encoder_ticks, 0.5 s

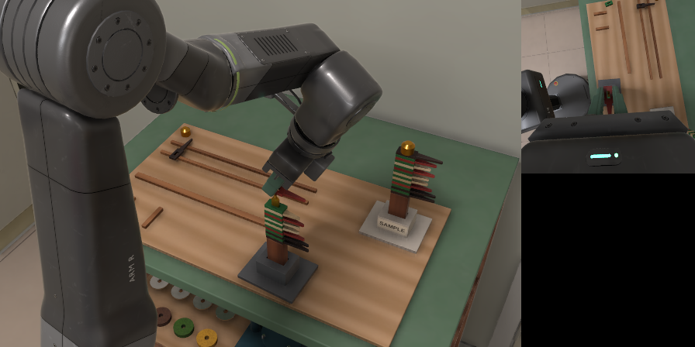R joints 18 22 89 29 74 77, 470 -86 1045, 12 46 -88, 97 -25 0, 15. Torso joints 447. Base. Camera -165 -300 1655, 70 26 -66, 31 -95 -4
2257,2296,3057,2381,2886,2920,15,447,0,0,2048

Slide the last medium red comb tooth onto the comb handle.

2254,2297,3061,2382,2881,2920,0,447,0,0,2048
